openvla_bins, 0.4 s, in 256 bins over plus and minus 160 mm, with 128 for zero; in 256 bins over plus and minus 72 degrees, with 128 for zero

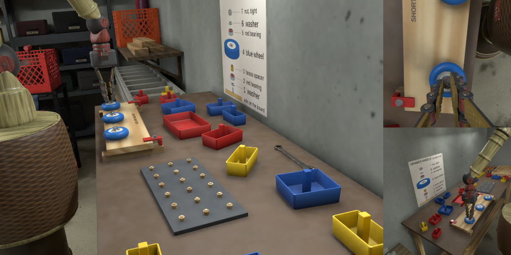R -321 -120 1387, 8 95 31, -93 18 -32, 12. Base. Camera 387, -7 -95 -31

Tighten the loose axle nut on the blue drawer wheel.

128 128 128 134 206 154 16 128 128 128
